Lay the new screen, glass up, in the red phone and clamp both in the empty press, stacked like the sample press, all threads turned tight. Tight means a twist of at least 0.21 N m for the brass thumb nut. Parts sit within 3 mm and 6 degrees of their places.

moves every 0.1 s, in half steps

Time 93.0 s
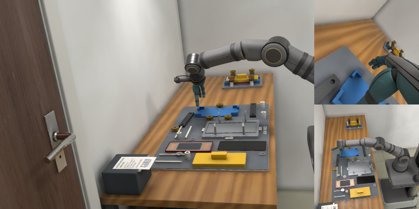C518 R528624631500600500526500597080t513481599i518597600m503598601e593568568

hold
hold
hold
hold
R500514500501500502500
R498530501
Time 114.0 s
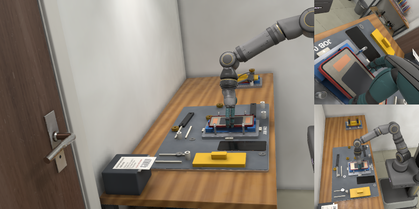C518 R552627576499599515471514405069t513500604i518582605m504583605e629549581

R494506496500500500500
R493504494
R491502493
R494502496496500502500
R497504499493500503500
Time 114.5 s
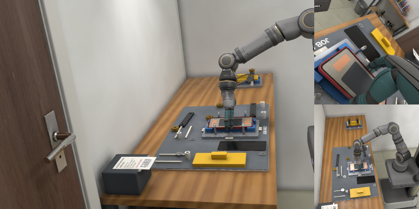C518 R551628575498599514471513405069t513500604i518581605m504583605e628550581

R501506502486500504500
R502510504484500504500
R502510504483500505500
R502512506484500504500
R504512505488500503500
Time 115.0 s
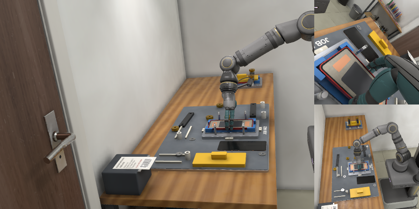C518 R551630575496600505471504404069t513500604i518582605m504583605e629553586

R502510504
R501506502496500502500
hold
hold
R501500502t502524499i499480501
hold
